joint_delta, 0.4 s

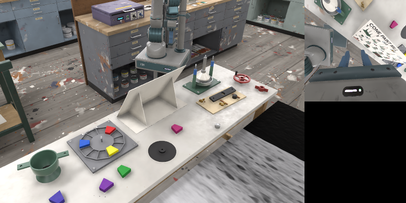R joints -12 -3 22 109 1 74 -73, 362 205 390, 1 -1 -100, 96 28 1, 36. Torso joints 541. Base. Camera 1726 617 952, -76 -30 -58, -36 93 0

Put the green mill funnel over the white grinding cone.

R500500500500500500500500 B500500408
